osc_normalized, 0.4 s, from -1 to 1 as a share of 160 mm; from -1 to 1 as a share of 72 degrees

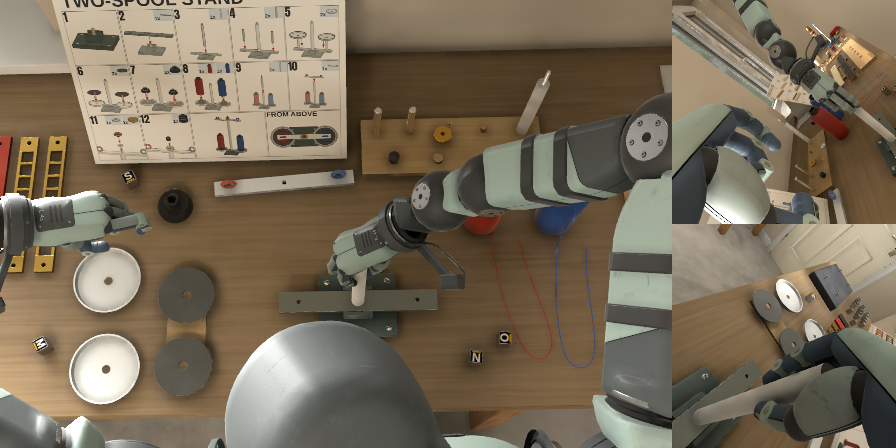R 372 -1 937, -1 -1 -100, -19 98 -1, 11, tips 12 27 104, 21 51 106, 4 51 105, -8 34 48. L 383 278 1074, 9 -41 -91, -19 89 -42, 28, tips 13 -11 90, 13 -67 91, 5 -36 62, -8 -34 55. Base. Camera 77 30 1935, 35 0 -94, -3 -100 -1

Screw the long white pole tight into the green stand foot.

[0.000, 0.001, -0.002, -0.001, -0.006, -0.564, 1.00, 0.000, 0.000, 0.000, 0.000, 0.000, 0.000, 0.000, 0.000, 0.000, 0.000, 0.006, -0.005, 0.000, 0.000, 0.000, 0.000, 0.000, 0.000, 0.32, 0.000, 0.000, 0.000, 0.000, 0.000, 0.000, 0.000, 0.000, 0.000, 0.000, 0.000, 0.000, 0.000, 0.000, 0.000]
